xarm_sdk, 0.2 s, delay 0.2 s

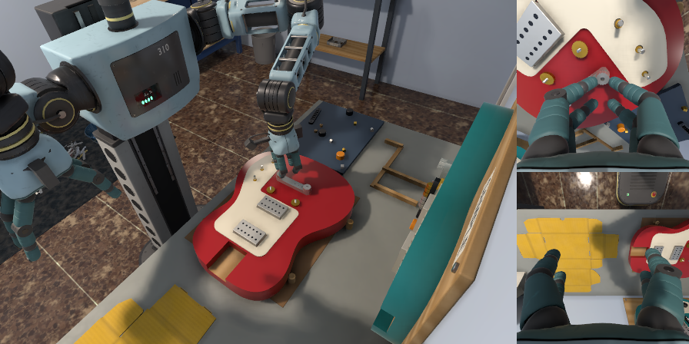R 354 -361 321, 0 0 -100, 0 100 0, 112, tips 19 -66 131, 19 66 131, -19 66 131, -19 -66 131. L 429 94 82, 5 7 -100, -79 62 0, 14, tips 19 15 131, 19 -15 131, -19 -15 131, -19 15 131. Base. Camera 776 -415 684, -47 53 -71, 80 60 -7
right.set_servo_cartesian([353.8, -361.3, 321.1, 179.9, -0.1, -180.0])
right.set_gripper_position(850)
right.move_thumb(18.6, -65.9, 131.1)
right.move_index(18.6, 65.8, 131.2)
right.move_middle(-18.6, 65.7, 131.2)
right.move_ring(-18.6, -65.8, 131.2)
left.set_servo_cartesian([429.4, 94.0, 81.6, -180.0, 5.0, -128.0])
left.set_gripper_position(108)
left.move_thumb(18.6, 15.4, 131.1)
left.move_index(18.6, -15.1, 131.2)
left.move_middle(-18.6, -14.8, 130.7)
left.move_ring(-18.6, 14.8, 131.0)
base.move(0.0, 0.0, 0.0)

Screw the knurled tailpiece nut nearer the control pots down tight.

right.set_servo_cartesian([353.9, -361.1, 320.8, 180.0, -0.1, -180.0])
right.move_thumb(18.6, -65.8, 131.2)
right.move_index(18.6, 65.7, 131.2)
right.move_ring(-18.6, -65.7, 131.2)
left.set_servo_cartesian([411.6, 96.9, 81.9, -180.0, 5.1, -67.5])
left.set_gripper_position(109)
left.move_thumb(18.6, 15.8, 131.2)
left.move_index(18.6, -15.5, 131.3)
left.move_middle(-18.6, -15.0, 130.7)
left.move_ring(-18.6, 15.2, 130.8)
base.move(0.2, 0.0, 0.0)
